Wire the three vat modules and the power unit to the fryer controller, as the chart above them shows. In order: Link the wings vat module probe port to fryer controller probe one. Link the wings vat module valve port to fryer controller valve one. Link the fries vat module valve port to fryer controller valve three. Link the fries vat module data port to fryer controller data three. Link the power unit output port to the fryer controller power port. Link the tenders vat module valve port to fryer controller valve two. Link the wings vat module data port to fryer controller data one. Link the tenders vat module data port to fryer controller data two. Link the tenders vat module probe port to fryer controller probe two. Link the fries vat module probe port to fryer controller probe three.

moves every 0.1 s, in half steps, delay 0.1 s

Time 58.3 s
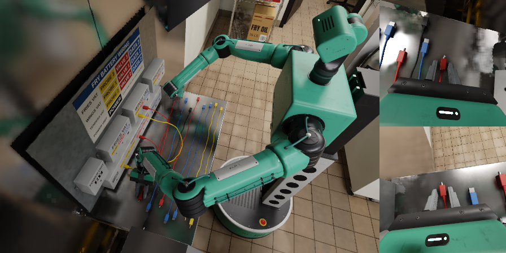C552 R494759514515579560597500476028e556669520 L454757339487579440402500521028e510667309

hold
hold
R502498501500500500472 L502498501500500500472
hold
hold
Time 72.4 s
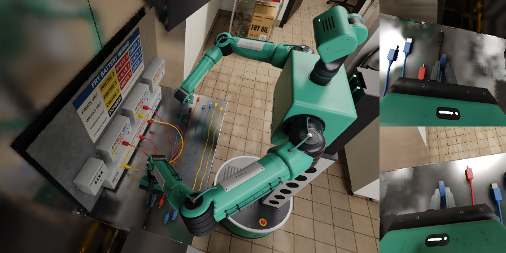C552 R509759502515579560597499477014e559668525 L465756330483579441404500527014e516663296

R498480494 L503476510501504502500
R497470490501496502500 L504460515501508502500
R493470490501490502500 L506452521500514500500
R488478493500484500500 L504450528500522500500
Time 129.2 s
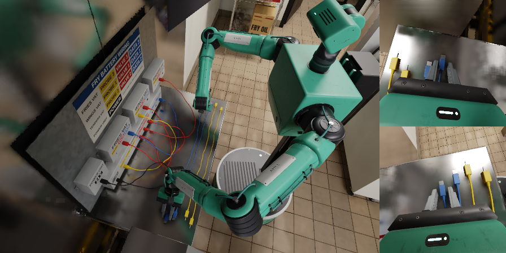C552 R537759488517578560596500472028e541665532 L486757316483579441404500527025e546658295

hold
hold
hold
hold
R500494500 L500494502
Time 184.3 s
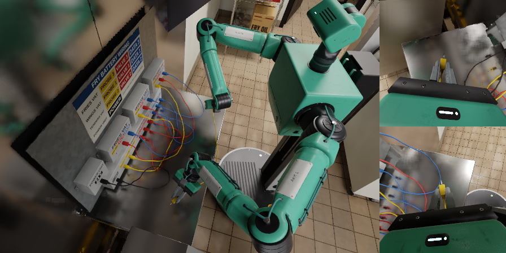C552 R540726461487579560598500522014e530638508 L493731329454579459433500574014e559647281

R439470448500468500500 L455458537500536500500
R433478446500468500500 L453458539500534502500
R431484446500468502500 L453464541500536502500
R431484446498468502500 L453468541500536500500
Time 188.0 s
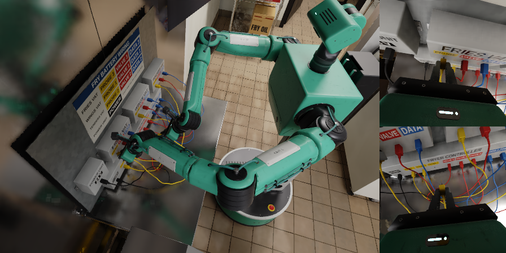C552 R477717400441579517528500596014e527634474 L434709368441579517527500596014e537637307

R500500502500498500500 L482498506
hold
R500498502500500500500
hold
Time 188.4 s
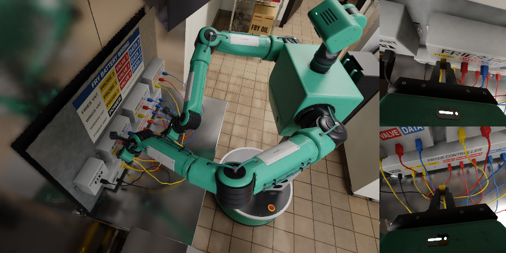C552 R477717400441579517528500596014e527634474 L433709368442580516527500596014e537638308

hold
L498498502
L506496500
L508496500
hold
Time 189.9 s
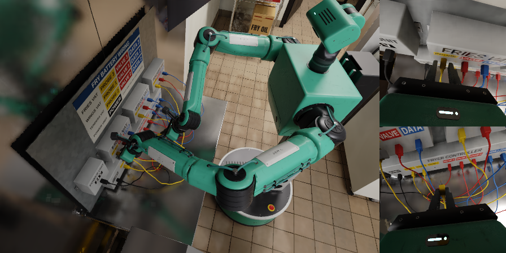C552 R477717400441579517528500596014e527634474 L434709368440579517527500596028e538637307

hold
L508494502
L518488498
L536482489
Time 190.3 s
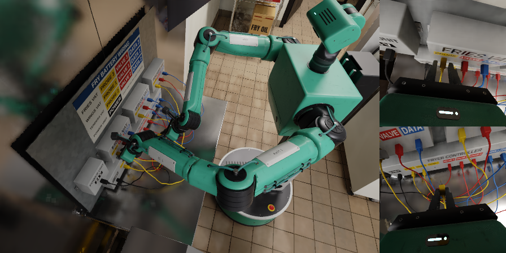C552 R476717400441579517528500596014e527634474 L435709368441579517527500596028e539637305

L554478483
L569478472e537484451
R502498502 L575478458e549480443
R492502496 L566480438
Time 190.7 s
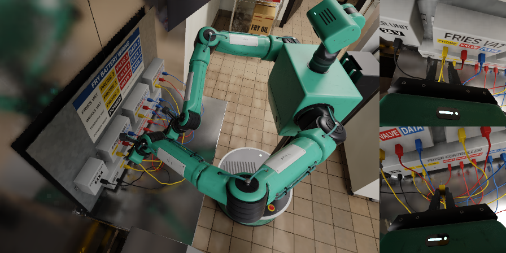C552 R477717400441579517528500596014e527634474 L447704363440578517527500596028e548632294

R480506491 L554482421
R462514483 L542482407498500500500
R442524482 L535482403e565502444
R432532492 L528482415e559500454
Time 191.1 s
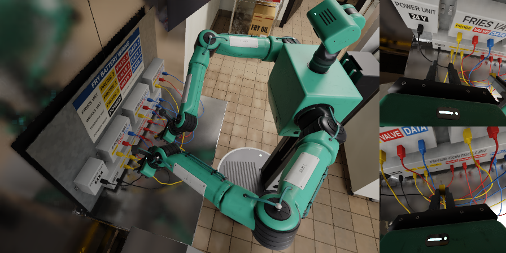C552 R470719397441579517528500596014e527639468 L458701344440578516527501596028e563633279

R428538506 L524486433e545504467
R436544514 L515490460
R446548517 L508494482
R462554513
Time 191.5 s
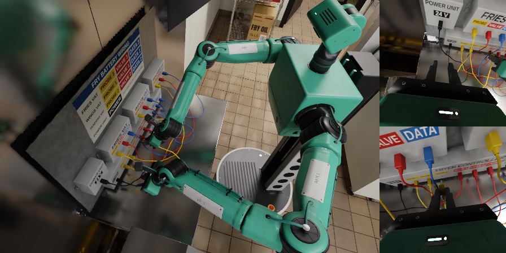C552 R455729398442579517528500596014e528649464 L462699331440578517528501596028e571633274

R478558509
R490560506
R494558504
R496546504
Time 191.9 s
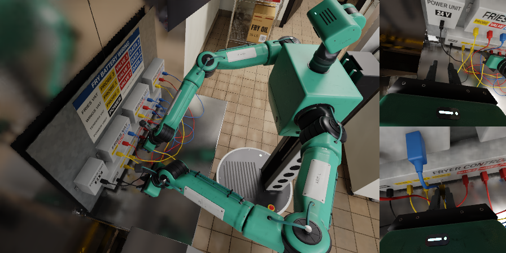C552 R450742399441579517528500596014e529659460 L462699331440579516527501596028e571633274

R500530504
R502516504
R502506502
hold
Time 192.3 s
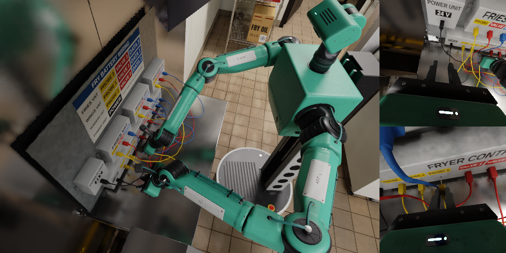C552 R449748400441579517528500596014e530663459 L462699331440579516527501596028e571633274

hold
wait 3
L502496504
hold
hold
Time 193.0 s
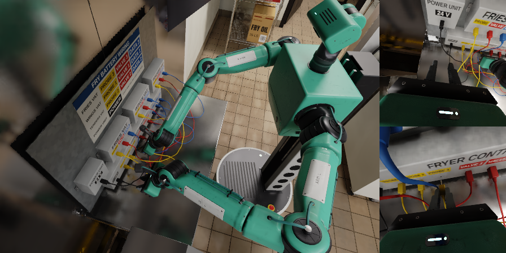C552 R449748399441579517528500596014e530663459 L462699331440579516527501596028e571633274

L502498502
hold
R500498502
R496498504
R494498506
R492498506
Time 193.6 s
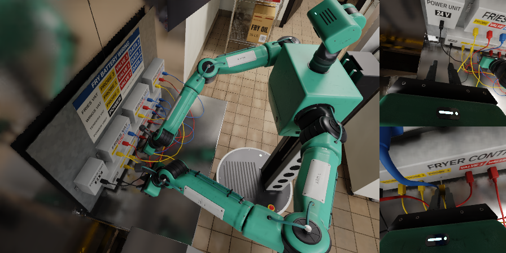C552 R449748400441579517528500596014e530663459 L462699331440579516527501596028e571633274

R492498506
R492498504
R490498506
R490500506
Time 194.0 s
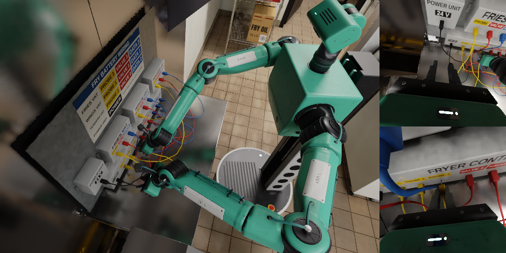C552 R447748400441579517528500596014e530663458 L462699331440579516527501596028e571633274

R488500506
R488500506
R488500506
R486500506
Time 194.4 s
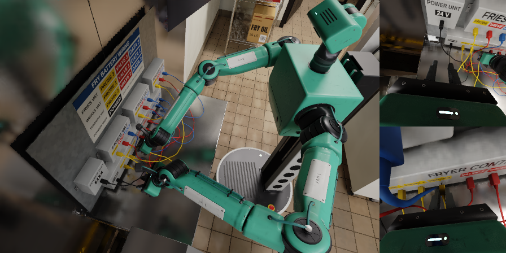C552 R445748401441579517528500596014e531665457 L462699331440579516527501596028e571633274

R482500508
R478500509
R480500509
hold
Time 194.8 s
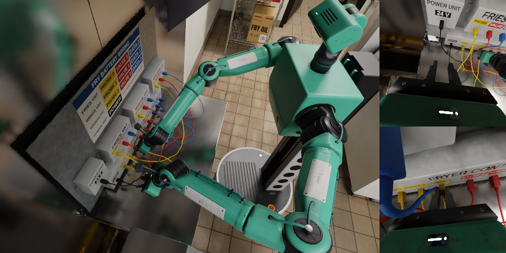C552 R444748401442580517528500596014e531666456 L463698331440579516527501596028e571633274

hold
hold
R496498504
R506498500
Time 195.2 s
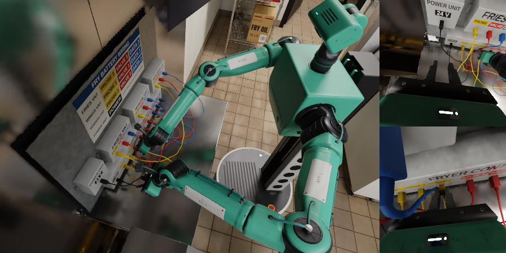C552 R444748401442579517528500596014e531665456 L462699331440579516527501596028e570633274

R508498500
hold
hold
R506498500
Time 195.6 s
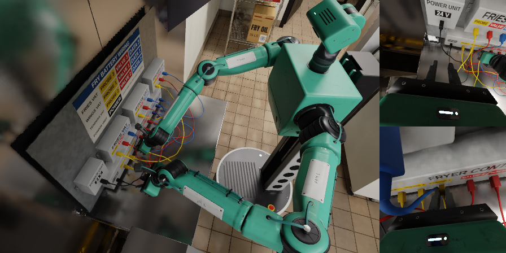C552 R444748401441579517528500596014e531664457 L462699331440579516527501596028e571633274

hold
hold
hold
R504496502500500500500
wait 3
R504496502
hold
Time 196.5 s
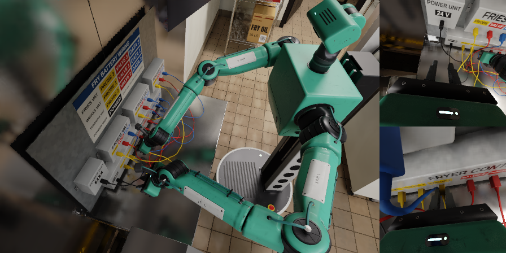C552 R444748401441579517528500596014e531664457 L462699331440579516527501596028e571633274

hold
hold
R504496502500500500514
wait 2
R500500504
R502500504
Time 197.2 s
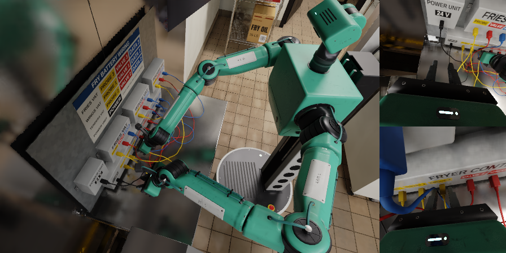C552 R444747401441579517528500596028e531664457 L462699331440579516527501596028e571633274

R510496500
R518488498
R532476493
R546464489
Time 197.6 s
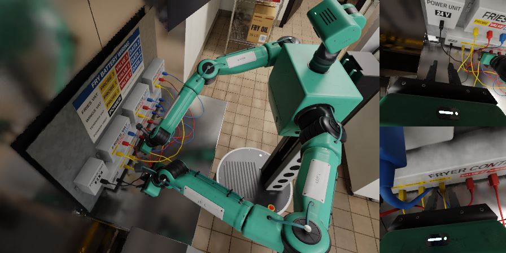C552 R446746401441579517528500596028e530661459 L462699331440579516527501596028e571633274

R562454484
R572446482
R576442482
R576442486
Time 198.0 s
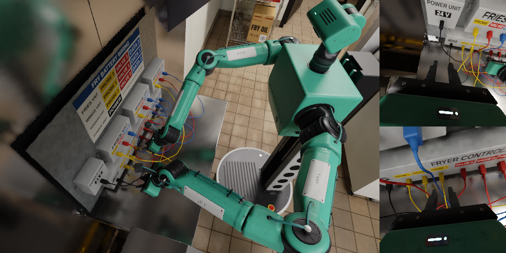C552 R460736397441579517527500596028e528649464 L462699331440579516527501596028e571633274

R570438500
R562434518
R551430539
R543428553
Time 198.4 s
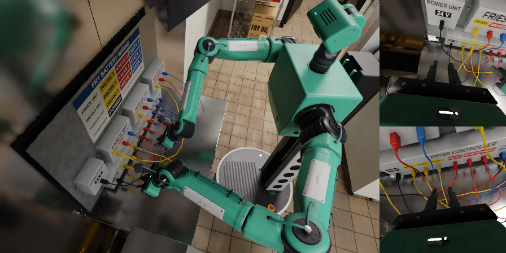C552 R474722398441579517527500596028e527636473 L462699331440579516527501596028e571633274

R542428559
R540428559
R535432557502500498500
R531440551
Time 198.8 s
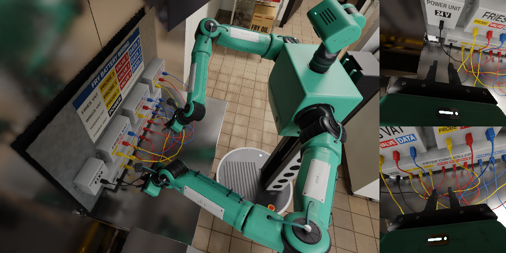C552 R483707410441579517527500596028e529624487 L462699331440579516527501596028e571633274

R525456537
R517472524
R508486514
hold
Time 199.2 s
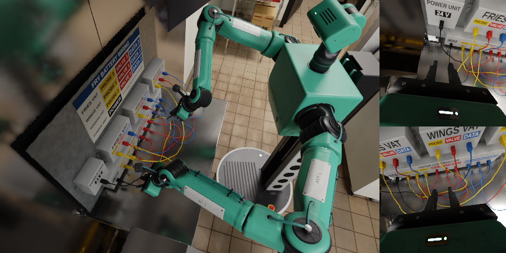C552 R487699417441579517527500596028e531619493 L462699331440579516527501596028e571633274

hold
hold
hold
hold
